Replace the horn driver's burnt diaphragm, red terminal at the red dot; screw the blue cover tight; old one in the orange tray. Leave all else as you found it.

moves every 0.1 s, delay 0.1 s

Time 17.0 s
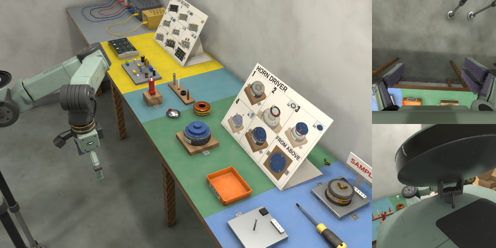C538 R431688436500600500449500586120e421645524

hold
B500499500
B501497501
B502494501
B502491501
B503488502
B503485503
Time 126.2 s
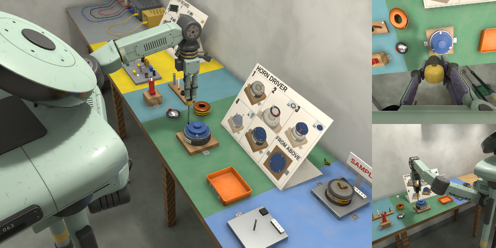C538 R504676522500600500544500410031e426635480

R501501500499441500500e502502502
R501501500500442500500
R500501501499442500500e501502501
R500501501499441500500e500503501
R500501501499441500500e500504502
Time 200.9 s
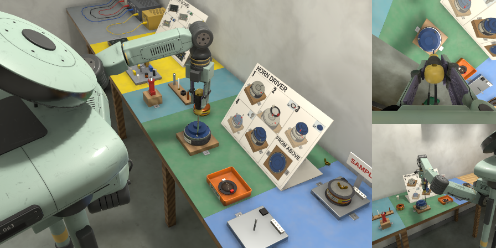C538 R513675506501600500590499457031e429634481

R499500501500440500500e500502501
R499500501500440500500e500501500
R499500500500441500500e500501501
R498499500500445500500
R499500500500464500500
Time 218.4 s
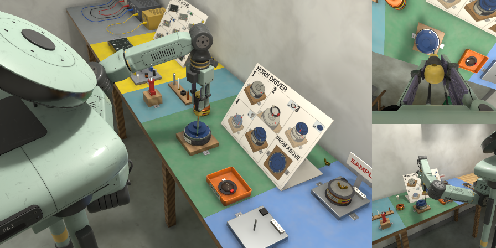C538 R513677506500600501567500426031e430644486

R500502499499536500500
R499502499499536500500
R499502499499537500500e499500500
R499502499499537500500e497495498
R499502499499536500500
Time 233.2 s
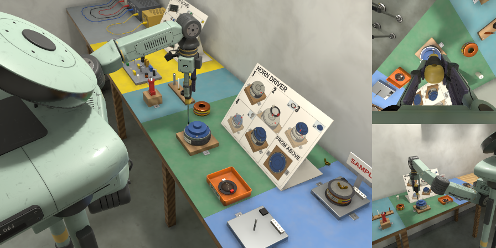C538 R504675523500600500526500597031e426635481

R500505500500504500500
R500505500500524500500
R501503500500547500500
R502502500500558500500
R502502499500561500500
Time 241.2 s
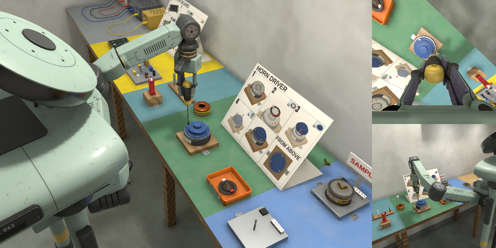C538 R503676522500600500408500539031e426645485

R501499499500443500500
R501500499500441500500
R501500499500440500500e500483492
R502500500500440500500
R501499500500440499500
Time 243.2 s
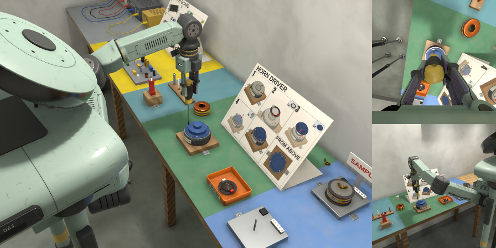C538 R504675523500600500564500577031e427635481

R499503500500464500500
R500505499500491500500
R501505500500523500500
R502503500499547500500
R502502500499557500500
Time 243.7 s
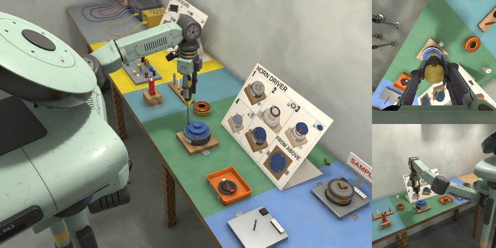C538 R504677523500600501549500587031e426634480

R501502500499561500500
R501502499499561499500
R501502499499561500500
R501502498499561500500
R501502498499560500500
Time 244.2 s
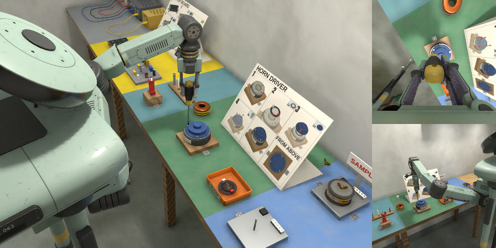C538 R505677523500600501600500495031e427642484

R500502498499561500500e501509504
R500502499499560500500e499499499
R500502499499560500500
R500502498499559500500e499504501
R499502499499560500500e498498499
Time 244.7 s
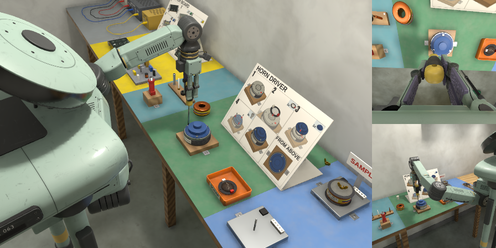C538 R505677522500600501538500408031e427645485

R499502499499560500500
R499502499499561500500e499499499
R499502499500561501500
R498502500499560500500e499503501
R499502500499561501500e499497499
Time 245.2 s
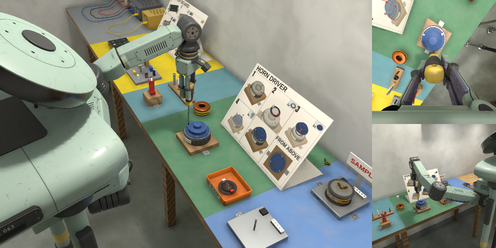C538 R504677521500600501434501425031e426644485

R499502501500560501500
R499502500500561500500e499504501
R499502501500560500500e499499499
R499501501500556500500
R500498501500536501500
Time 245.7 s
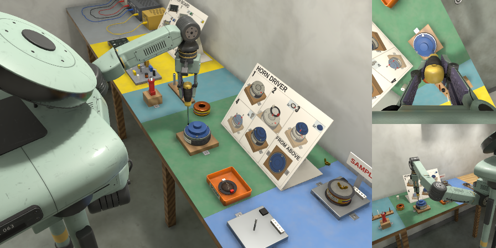C538 R503677522500600500404500527031e426644485

R501495501500508501500
R500495499500477500500
R500498498500453500500
R500499499500442500500e498484493
R502499500500441499500
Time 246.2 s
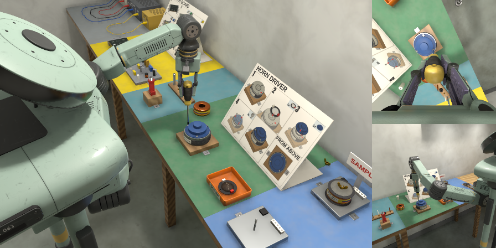C538 R503676522499600500400499501031e426643484

R501499500500440499500e499491496
R501500500500439500500
R501500500500439500500
R501500500500441500500
R501499500500440500500e501497498
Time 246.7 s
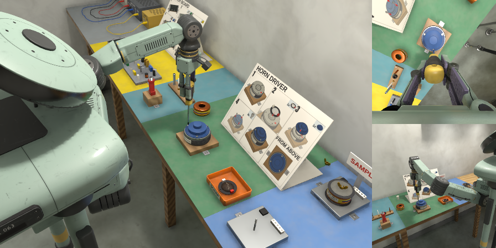C538 R504676522500600500456500410031e426636481

R501499501500440500500
R501500501500441500500e501501501
R501499501500440500500e502499501
R501500501500441500500e501503502
R500500501500441500500
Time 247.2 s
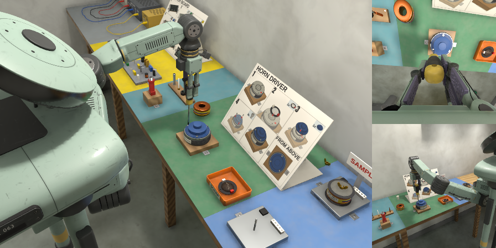C538 R505675522500600500562500421031e427634481

R499500501500441500500e499501500
R499499501500440500500e500500500
R499500502500440500500e500503502
R499500501500439500500e500500500
R499500500500440500500e499502501
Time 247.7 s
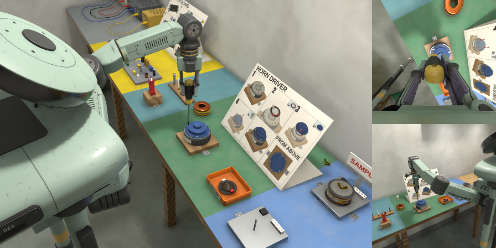C538 R504675523500600500598500521031e427635481

R498500500500440500500e499499500
R498500500500441500500e499498499
R498500500500445500500e500500500
R500499500500465500500
R500499500500488500500
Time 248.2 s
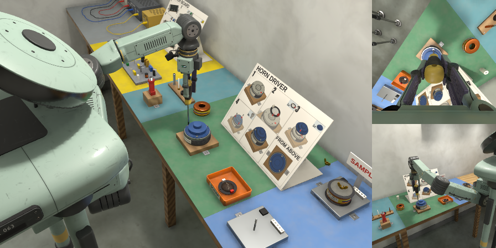C538 R504676523500600500530500595031e426635481

hold
R500500500500500500500
hold
R500503500
R500505500500504500500
R500505500500525500500
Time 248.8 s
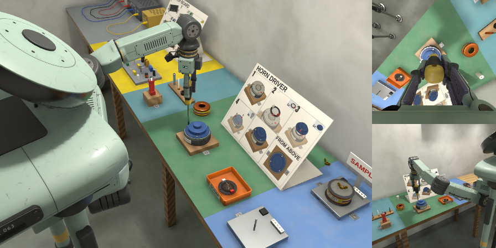C538 R504676523500600500527500596031e426635480

R502503500500547500500
R502502500500558500500
R502502500499560500500
R501502500499561500500
R501502499499560500500e502518508
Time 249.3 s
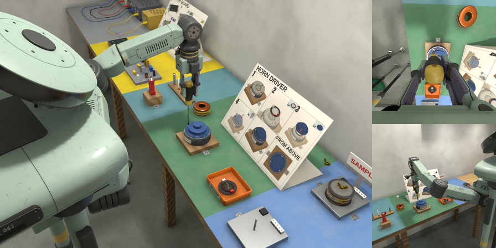C538 R504677523500600500592500538031e427640483

R501502499499561500500
R501502499499559500500e499502500
R500502499499549500500
R500502498500540500500
R500502499499537500500
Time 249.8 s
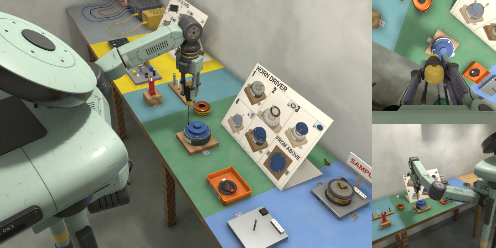C538 R505677522500600501580500441031e427644485

R500502499499536500500e499496498
R500502499499536500500
R499502499499537500500
R499502499499536500500
R499502499499536500500e498498499
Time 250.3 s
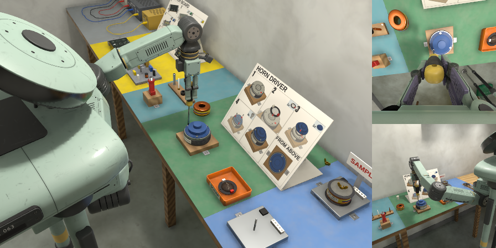C538 R505677522500600500525500403031e427645485

R499502499499536500500e498492497
R499502499499537500500
R500502500499536501500
R500502500499536501500
R499502499500536501500e499496498
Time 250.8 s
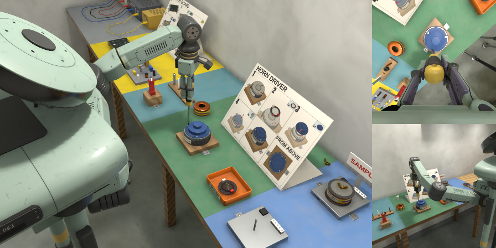C538 R504677522500600500459500409031e426645485

R499502499500535500500
R499502500500528500500
R500502500499518501500
R500502500499514501500
R500502500500513501500
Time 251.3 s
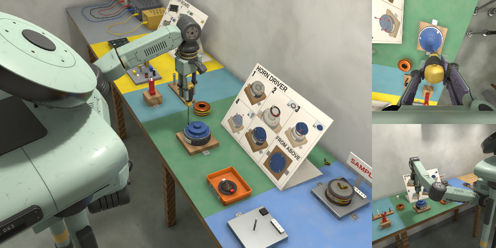C538 R504677522500600500422500437031e426645485

R500502500500513500500
R500500500500496500500
hold
hold
hold
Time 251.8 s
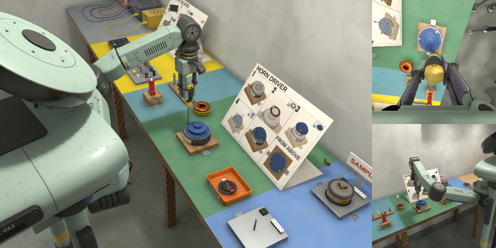C538 R504677522500600500420500440031e426645485

hold
R500496501
R501492501499496500500
R501490500500477500500
R501489500500456500500
R503486500500446500500
R505484500500445500500
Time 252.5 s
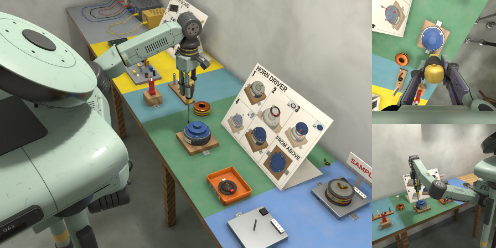C538 R504673522500600500445500417031e427642484

R509488500500446500500
R513492501500446500500
R515496501501445500500
R517498500501443500500e515494500
R518500500500445500500e516498502
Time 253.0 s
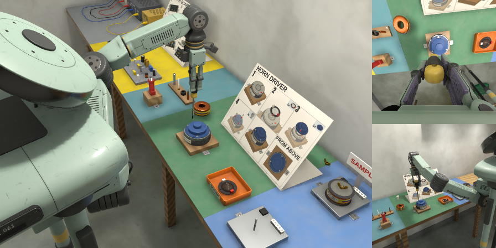C538 R510668522500600500544500410031e433632481

R518500501500444499500e517497501
R518500500501444499500e516500502
R517500499500444500500e515499501
R514502500500444500500e513500502
R511505500500443500500e509502502
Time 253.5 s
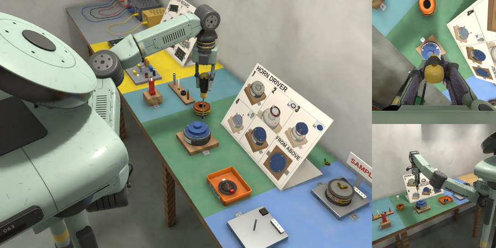C538 R519668522500600500600500491031e442631482

R506511500500445500500e503504502
R503514501500444500500e499509504
R500513500500444499500e496505502
R499510500500449500500e496497498
R499508500500467500500
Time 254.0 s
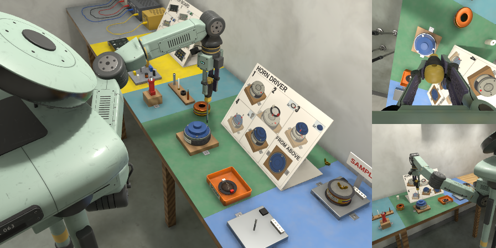C538 R523673522500600500557500582031e444634483

R500506499500493500500
R500504500500523500500
R501501500500547500500
R502502500500557500500
R502503500500559500500
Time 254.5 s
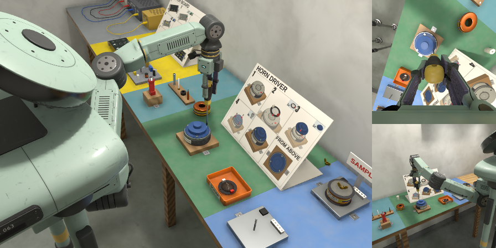C538 R522676522500600500563500578031e443635484

R501503500500559500500
R501503500500559500500
R501503500499560500500e500508503
R501502499500559500500
R500502498500560500500
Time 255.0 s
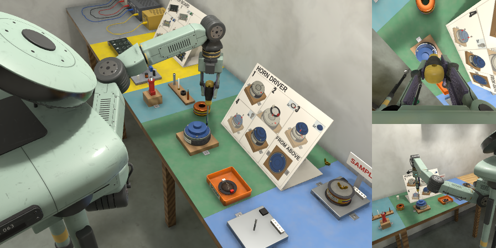C538 R523676522500600500598500478031e444640486

R500502499499560500500
R499502499499561500500
R499502499500559500500
R499502499500560500500e499502501
R499502499499559500500e499498499
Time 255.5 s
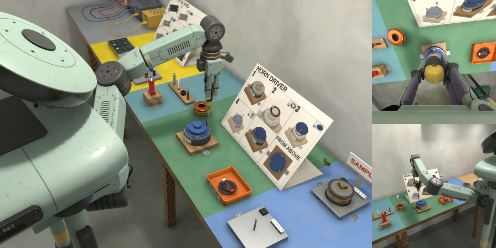C538 R523676521500600501522500403031e444645488

R499502500500560500500
R499502500500560500500e498501500
R499502500500559501500e499497499
R499502500500559500500
R498502501500560500500
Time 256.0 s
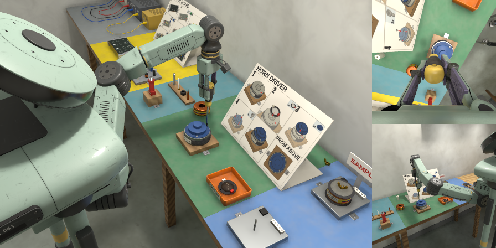C538 R522676521500600500423500437031e443644488

R499502501500560500500e498498499
R499502501500560500500
R499502501500556500500
R500502501500534500500
R500502501500513500500
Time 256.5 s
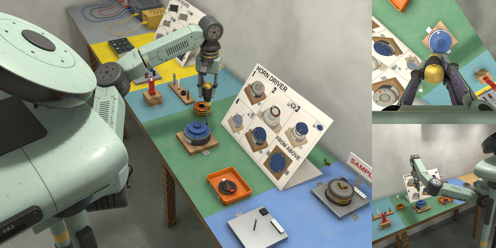C538 R522676521500600500408500540031e443646488

hold
hold
R500498500
R500495500500496500500
R501495500500475500500
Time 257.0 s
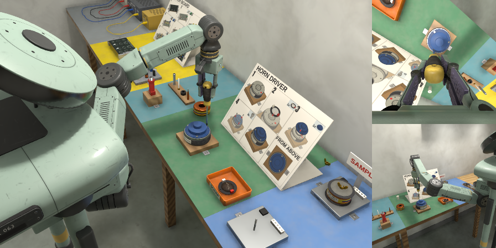C538 R522676521500600500414500550031e443646488

R501497499500452500500
R501499499500441500500
R501500499500441500500
R501500499500440500500e498486494
R501499500500441500500
